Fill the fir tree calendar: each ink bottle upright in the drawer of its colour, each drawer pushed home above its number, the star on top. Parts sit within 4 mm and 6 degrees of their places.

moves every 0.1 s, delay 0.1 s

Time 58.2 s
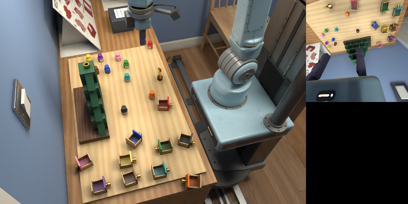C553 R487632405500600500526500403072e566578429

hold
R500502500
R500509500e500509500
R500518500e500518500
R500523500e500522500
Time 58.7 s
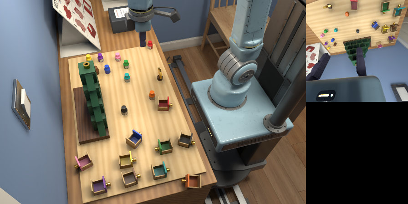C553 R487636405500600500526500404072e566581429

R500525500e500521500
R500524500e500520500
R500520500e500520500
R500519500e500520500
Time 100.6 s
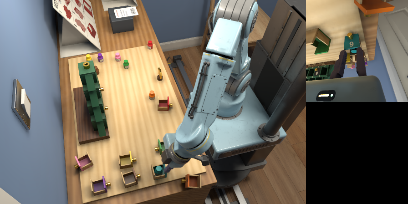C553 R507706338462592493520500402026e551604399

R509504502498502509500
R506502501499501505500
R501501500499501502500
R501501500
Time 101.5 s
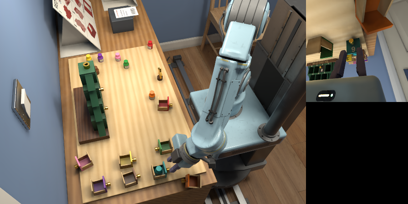C553 R510708339454588491518499402026e555604397

R497515500
R498518499
R499516499
R500510500500500500490
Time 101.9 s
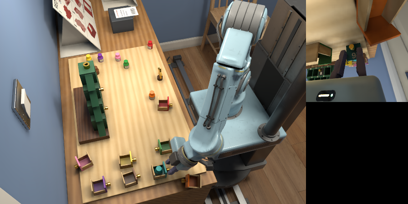C553 R509714339454588491518500402026e552607392

R500504503
R499502505
hold
hold
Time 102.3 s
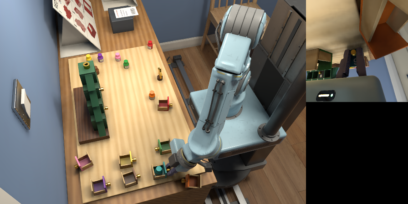C553 R509716340454588491518500402016e552607392

hold
R500499500500500500484
hold
R500500500
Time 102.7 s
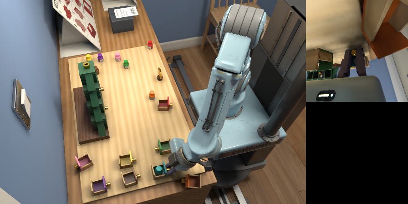C553 R509716340454588491518500402012e552607392

hold
hold
hold
R500496500
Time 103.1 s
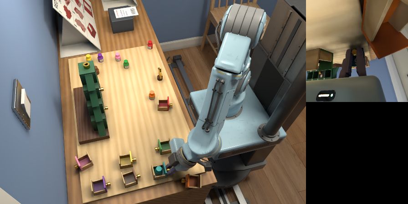C553 R509716340454588491518500402011e552607392

R500489500
R500481500
R500474501
R497475506
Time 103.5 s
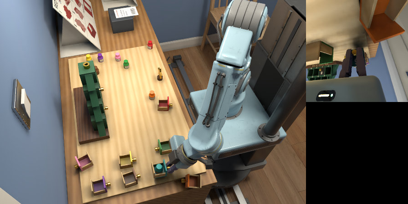C553 R509708340454588491518500402011e554604397

R492482516
R485489528
R480492538
R477493544
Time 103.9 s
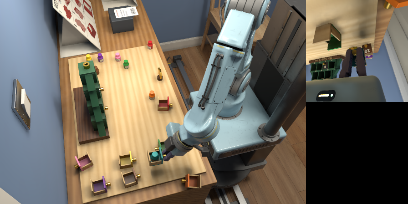C553 R501702354454588491518499402011e557601407

R476494546501499500500
R476494546
R477494545
R477494545
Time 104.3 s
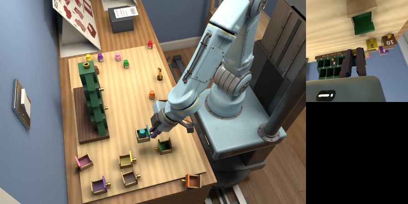C553 R492700371454588491519500402011e559598417

R476494546500499500500
R476494545
R477494544
R476494545500499500500
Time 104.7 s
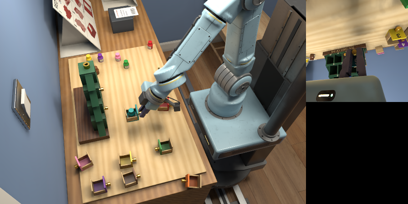C553 R482697391454588491520500402011e560597424

R475494544
R474494544501499500500
R472494543
R471494538500499500500
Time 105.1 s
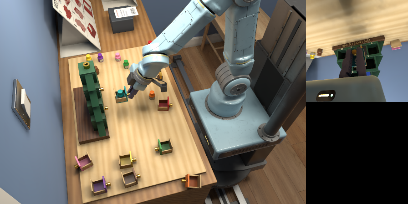C553 R470695411454588491520500402011e556598429

R471496529
R475497519
R482498508
R490499501
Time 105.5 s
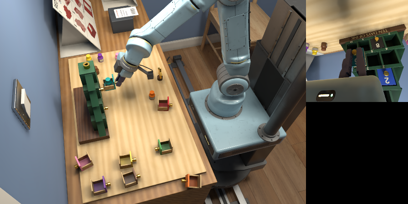C553 R460693420454588490521500402011e549599431

hold
hold
hold
R499500499
R498499499500499500500
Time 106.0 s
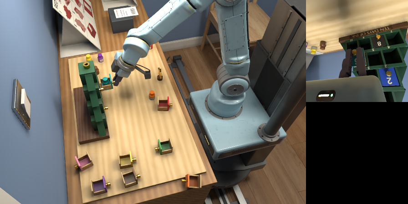C553 R459693419454588490521500402011e548600431

R497498499
R496499499
R495500498
R495500498
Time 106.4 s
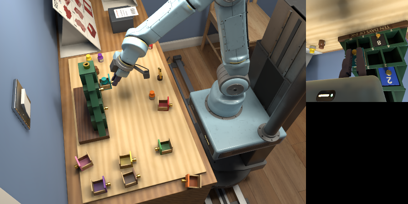C553 R457693419454588490522500402011e547600431

R495499499
R494500499
R494500499
R495500498
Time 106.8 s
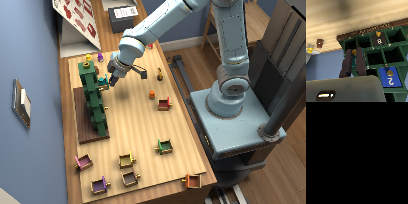C553 R455693418454588490522500402011e545601431

R495500498
R494500499
R494500499e495501504
R495500498
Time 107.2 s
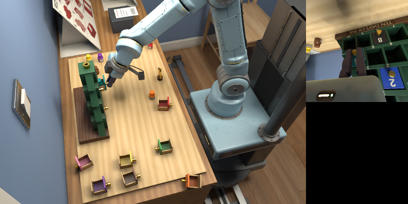C553 R452693418454588490522500402011e543601431

R495500499
R494500498
R494500499
R495500499
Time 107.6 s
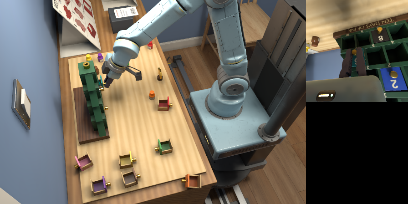C553 R450693417454588490522500402011e540602431

R495499499
R494499498
R495500498
R501500500
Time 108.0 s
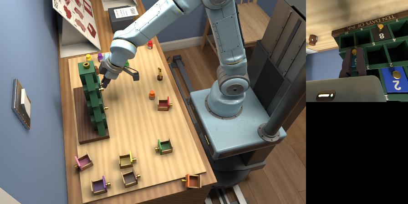C553 R447693417454588490522500402011e539602431

hold
hold
hold
hold
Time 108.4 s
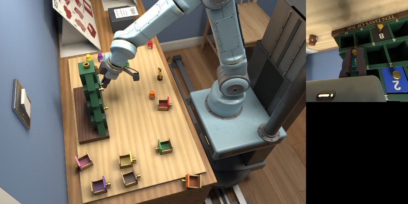C553 R448693417454588490522500402011e539602431

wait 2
R498500499
R496500499499500499500
R496500499
hold
